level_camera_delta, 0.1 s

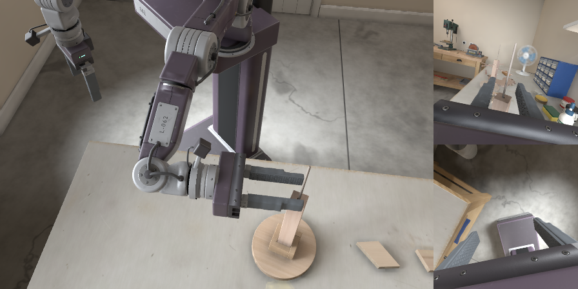R -349 756 789, 0 100 0, -60 0 80, 110. L 142 626 375, 99 0 -13, -13 1 -99, 42. Camera 861, 0 79 61, 100 0 0

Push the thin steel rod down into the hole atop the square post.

R500500501500500500500 L497499501500500500501
